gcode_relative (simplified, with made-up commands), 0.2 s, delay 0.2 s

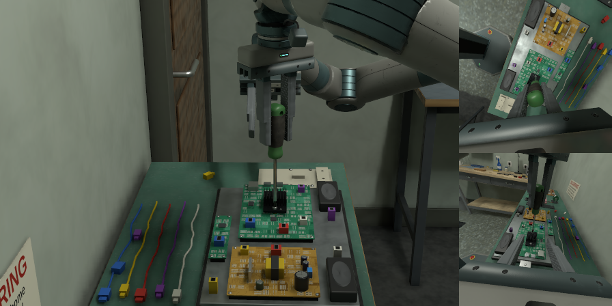R 554 -35 145, -3 88 -47, 100 4 0, 60. L 537 105 188, 0 0 -100, 82 57 0, 33. Base. Camera 497 1234 629, 10 -92 -39, -99 -10 -2

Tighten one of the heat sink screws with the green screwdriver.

T2 G91 G1 X0.9 Y-0.6 Z0.0 A0.0 B0.2 C-26.0 S22.8
